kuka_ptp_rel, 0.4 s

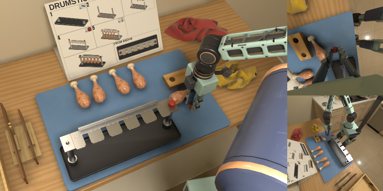R joints 56 43 81 129 -53 57 -46, 382 61 82, 0 0 -100, -97 -25 0, 21. Torso joints 338. Base. Camera -194 403 1037, 55 -15 -82, -18 -98 6

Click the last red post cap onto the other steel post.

PTP_REL {A1 7.13, A2 -3.88, A3 14.34, A4 -5.77, A5 10.47, A6 10.80, A7 -4.67}
GRIP(1.0)
